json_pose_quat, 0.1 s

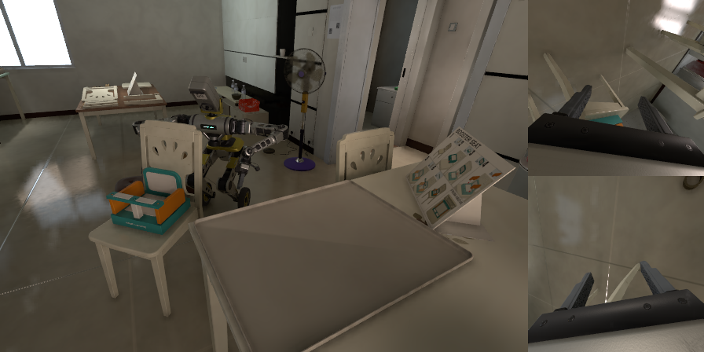R 384 -322 522, 16 -34 -93, -83 47 -31, 83. L 489 344 573, 67 -4 -74, 69 37 61, 83. Base. Camera 1771 790 1335, -87 -20 -46, -24 97 2
{"right": {"position": [0.384, -0.322, 0.522], "rotation": [0.015, 0.481, -0.856, 0.189], "gripper": 0.083}, "left": {"position": [0.489, 0.344, 0.573], "rotation": [0.309, 0.527, 0.769, 0.188], "gripper": 0.083}, "base": [0.000, 0.000, 0.000]}

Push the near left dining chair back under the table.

{"right": {"position": [0.390, -0.336, 0.490], "rotation": [0.021, 0.565, -0.784, 0.257]}, "left": {"position": [0.496, 0.342, 0.537], "rotation": [0.312, 0.614, 0.679, 0.252]}}
